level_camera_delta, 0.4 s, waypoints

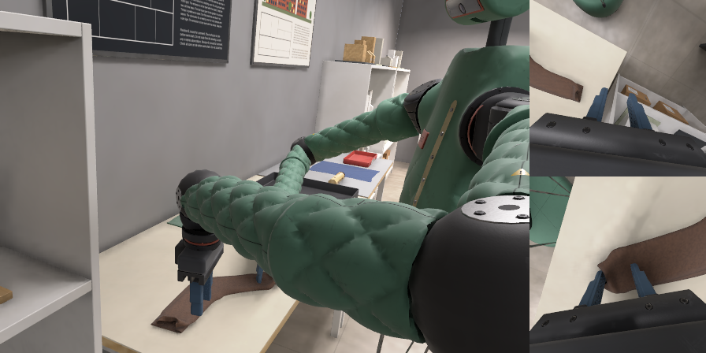R 61 603 1040, -7 100 -3, -95 -7 -30, 46. L -80 433 647, 2 100 6, -19 6 -98, 35. Base. Camera 618, 2 28 96, 100 -8 0

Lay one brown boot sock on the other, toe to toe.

R494501497500500501493 L500500500500500500500 B500500500
